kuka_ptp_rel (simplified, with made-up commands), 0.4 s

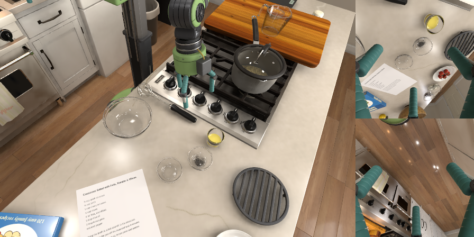R joints 114 9 -84 87 -67 101 -98, 412 35 1271, 0 0 -100, 0 100 0, 102. L joints 30 112 -42 98 93 -73 39, 326 616 1138, 7 25 -97, -68 72 13, 102. Torso joints 855. Camera 691 776 1589, -49 -27 -83, -55 83 5

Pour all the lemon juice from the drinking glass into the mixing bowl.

R: PTP_REL {A1 0.01, A2 -0.07, A3 -0.01, A4 -0.06, A5 0.00, A6 0.01, A7 0.00}
L: PTP_REL {A1 -5.37, A2 -6.47, A3 -2.64, A4 -6.10, A5 -10.59, A6 2.93, A7 17.24}
